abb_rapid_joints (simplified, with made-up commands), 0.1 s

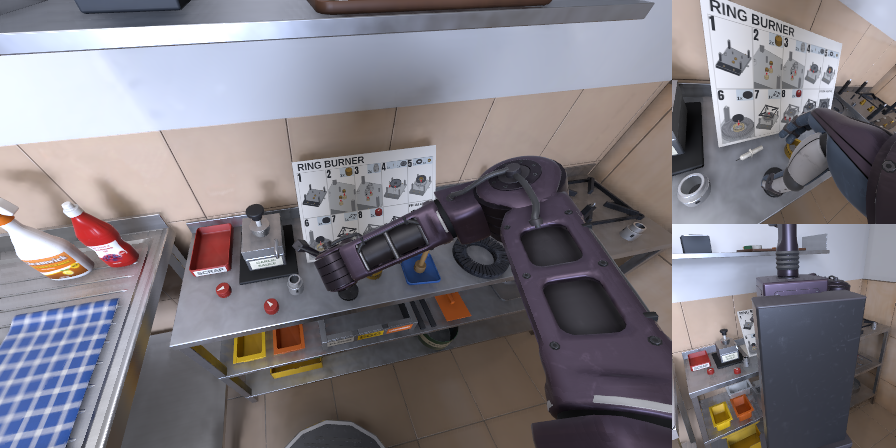R joints 92 13 -124 111 38 -78 156, 484 22 156, 19 30 -94, 84 -54 0, 54, tips 12 6 105, 20 72 106, 5 72 106, -8 34 55, -18 33 49. Torso joints 806. Base. Camera 130 2 676, 67 4 -74, 5 -100 0
MoveAbsJ [91.8,12.7,-124.0,111.0,38.5,-77.6,156.1], v10, fine, tool0;
g_MoveTo 53.5;
Set_thumb [12.4,6.0,104.7];
Set_index [19.8,72.0,105.8];
Set_middle [5.3,72.2,105.6];
Set_ring [-8.5,33.9,55.3];
Set_little [-18.2,32.9,49.5];
Set_torso [806.4];
Set_base [0.0,0.0,0.0];

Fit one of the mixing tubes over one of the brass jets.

MoveAbsJ [84.9,9.2,-122.4,103.9,30.8,-72.3,152.5], v300, fine, tool0;
Set_thumb [12.5,5.8,104.7];
Set_index [19.8,72.2,105.8];
Set_middle [5.3,72.1,105.6];
Set_ring [-8.5,34.0,54.7];
Set_little [-18.0,32.9,49.5];
Set_base [0.0,-0.2,0.0];
